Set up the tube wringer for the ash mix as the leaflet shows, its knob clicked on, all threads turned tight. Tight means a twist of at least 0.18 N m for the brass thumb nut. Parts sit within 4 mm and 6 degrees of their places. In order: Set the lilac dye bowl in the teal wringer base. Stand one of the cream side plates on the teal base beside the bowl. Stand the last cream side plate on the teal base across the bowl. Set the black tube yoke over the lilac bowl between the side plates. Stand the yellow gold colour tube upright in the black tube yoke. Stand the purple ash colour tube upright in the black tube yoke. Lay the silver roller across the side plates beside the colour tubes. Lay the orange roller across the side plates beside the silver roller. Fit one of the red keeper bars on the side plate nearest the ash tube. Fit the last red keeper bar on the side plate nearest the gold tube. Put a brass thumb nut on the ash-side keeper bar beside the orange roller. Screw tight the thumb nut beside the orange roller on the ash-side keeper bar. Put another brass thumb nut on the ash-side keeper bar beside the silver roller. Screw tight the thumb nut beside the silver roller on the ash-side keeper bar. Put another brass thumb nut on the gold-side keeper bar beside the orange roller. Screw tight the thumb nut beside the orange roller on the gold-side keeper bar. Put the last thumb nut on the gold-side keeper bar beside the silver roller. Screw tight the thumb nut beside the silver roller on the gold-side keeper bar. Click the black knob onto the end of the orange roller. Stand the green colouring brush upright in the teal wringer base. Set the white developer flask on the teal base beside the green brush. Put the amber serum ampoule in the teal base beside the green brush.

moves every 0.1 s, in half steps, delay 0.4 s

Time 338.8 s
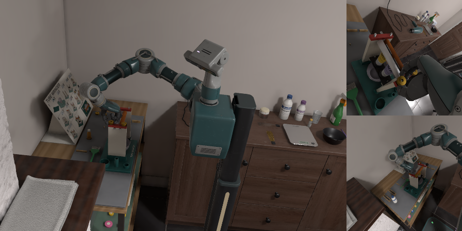C531 R448731605500600500587500549023t515528624i524566625m506565625r490540566l478539560e484665643

R502498499501550502500t500506498e505504511
R502498499501574502500r500500497
R502498499501596502500t502506499i500496500m500496499r500500497l501501498e523508536
R503500501501608502500t502507498i500496499l501501498
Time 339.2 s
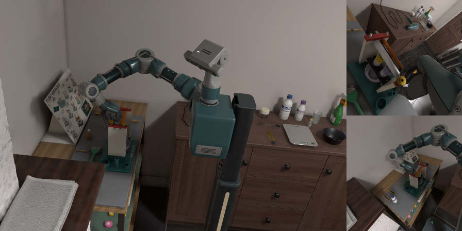C531 R448731605501600500592499539021t515529624i524566625m506565625r490540566l478539559e484665643

R503498501501610502500t502508498i499495499m500495498r500500497l500500498e541506555
R504498500500608500500t502510498m500494498r500501497l500500498
R504498498501608502500l500500498e564500564
R504498498501610502500t502511497i499494498m500494498r500501497l500501498
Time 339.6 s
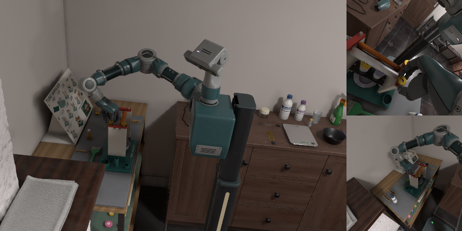C531 R448731606500600500599500483019t514530624i524564625m506564625r490540561l479540556e487667648

R504498498501610502500l500501498e578494561
R504500500501610502500
R505500497501608502500r500501499l500501499e582506552
R505498497501600502500
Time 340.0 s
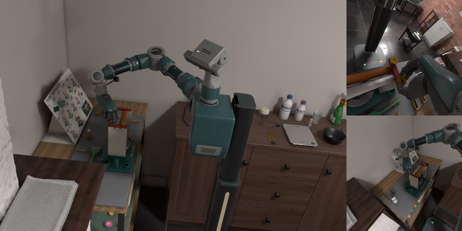C531 R448731606501600500557500418018t515530624i523564625m506563625r490541558l479540553e498668660

R505498497501592502500
R504500496503584501500
R504500496503576501500
R504500496503570501500t504511497r499501500e521490507
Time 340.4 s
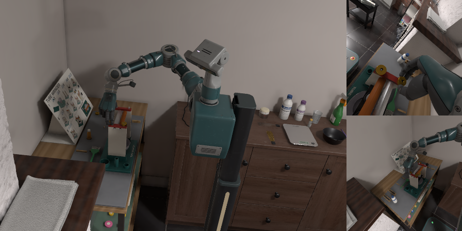C531 R448731606501600500482500402018t514530624i523563625m506563625r490542556l478541551e514667672

R506500495503570501500e513512509
R506500495503572501500e501524506
R504500496504574503500e487532500
R503500496505580502500
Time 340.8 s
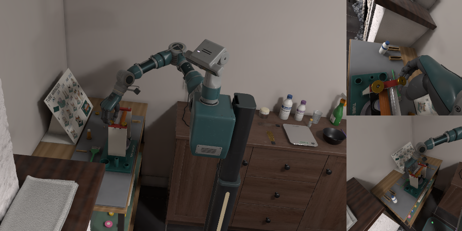C531 R448731606501600499431500428018t514530624i523563625m506563625r490542556l478542551e524665676

R503500496505590502500
R502500495503598501500
R502500495503604501500
R502500495504608500500
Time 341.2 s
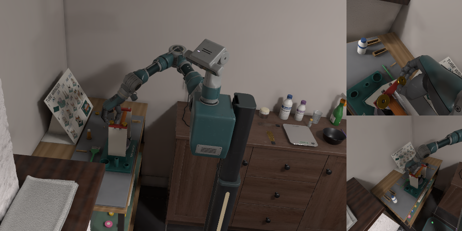C531 R449731606501600499404501472018t516530624i524564625m506563625r490543556l478542551e524668677

R502500495504610500500e406482424
R502500495504610500500
R503500496506610499500e426480421
R503500496506610499500e441460418
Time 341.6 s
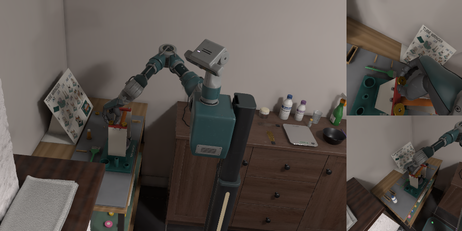C531 R449731606501600498409502542018t516530624i524564625m506563625r490543556l478542551e511666670

R501498497504608500500t501511497e455450420
R501498497504596500500e469466439
R502498499502558499500
R502498499
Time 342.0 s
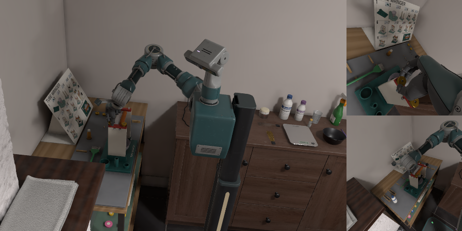C531 R449731605500600498457502590018t516530624i524564625m506563625r490543556l478542551e493663655

R502498499500502500500
hold
hold
R502498495501496502500t501505499i500497500m500497499
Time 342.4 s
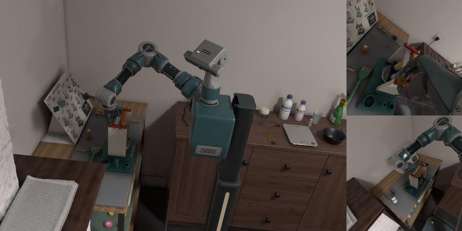C531 R449731605501600500520500598018t515530624i524564625m506563625r490543556l478542551e487656643

R502498495501490502500t501500500i500500501m500499500
R503498496501474502500t500499500i500501500m500501500
R501500497500456500500t500498500i500501499m500502500
R502500499500428500500t499498500i500502499m500502500
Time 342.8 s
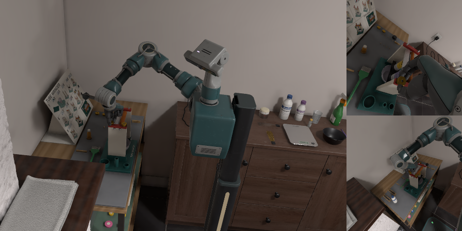C531 R449731605501600500521500598018t515530624i524564625m506563625r490543556l478542551e487656642

R504500498500404500500t499498500i500503500m500503500e539488545
R504498500500392500500
R504498500501388497500t500499500i500501500e566500572
R504498498501388497500
